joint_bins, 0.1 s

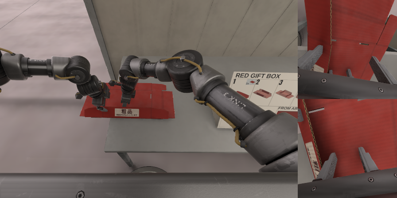R joints 80 -18 -115 49 -52 12 73, 539 143 817, 0 27 -96, 100 0 0, 51. L joints 87 35 -111 110 -63 -28 70, 528 238 860, 32 -1 -95, 95 -1 32, 110. Torso joints 762. Base. Head 0 55. Camera 118 -1 1447, 58 0 -82, 0 -100 0

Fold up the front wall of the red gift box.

128 127 127 127 127 128 128 116 128 128 128 128 128 128 128 255 128 128 128 128 128 128
